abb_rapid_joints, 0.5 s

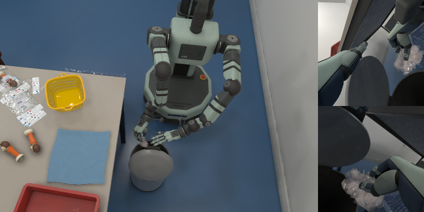R joints 109 -9 4 105 44 48 75, 579 -241 472, 54 7 -84, 67 -63 38, 3, tips 15 25 105, 18 40 105, 3 40 105, -11 40 103. L joints 96 1 36 66 -29 2 -65, 601 -132 529, 27 -50 -82, -36 74 -57, 23, tips 47 -87 63, 23 -121 82, 3 -125 91, -15 -122 82. Torso joints 349. Camera 1164 -235 1921, -49 5 -87, -6 99 9
T_ROB_R: MoveAbsJ [109.4,-8.9,4.0,104.9,43.8,47.8,75.1], vmax, fine, tool0;
T_ROB_R: g_MoveTo 2.5;
T_ROB_R: Set_thumb [15.2,25.0,104.8];
T_ROB_R: Set_index [17.7,40.1,104.8];
T_ROB_R: Set_middle [3.4,40.2,105.3];
T_ROB_R: Set_ring [-11.0,39.6,102.7];
T_ROB_L: MoveAbsJ [95.7,1.5,35.8,66.4,-29.1,1.8,-64.9], vmax, fine, tool0;
T_ROB_L: g_MoveTo 23.0;
T_ROB_L: Set_thumb [46.7,-87.0,63.0];
T_ROB_L: Set_index [22.6,-120.5,81.8];
T_ROB_L: Set_middle [3.4,-124.7,90.8];
T_ROB_L: Set_ring [-15.2,-121.7,81.8];
Set_torso [348.8];

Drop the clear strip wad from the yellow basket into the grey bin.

T_ROB_R: MoveAbsJ [93.2,-10.7,2.2,81.8,38.3,51.0,65.1], vmax, fine, tool0;
T_ROB_R: g_MoveTo 0.0;
T_ROB_R: Set_thumb [13.7,38.6,100.8];
T_ROB_R: Set_index [16.5,32.0,101.0];
T_ROB_R: Set_middle [3.8,37.1,103.4];
T_ROB_R: Set_ring [-10.5,38.7,101.9];
T_ROB_L: MoveAbsJ [95.2,1.9,37.4,66.1,-26.5,0.5,-64.9], vmax, fine, tool0;
T_ROB_L: g_MoveTo 22.5;
T_ROB_L: Set_thumb [46.5,-87.1,63.0];
T_ROB_L: Set_index [22.5,-119.7,82.3];
T_ROB_L: Set_middle [3.4,-127.2,87.2];
T_ROB_L: Set_ring [-18.9,-110.7,91.8];
Set_torso [347.1];
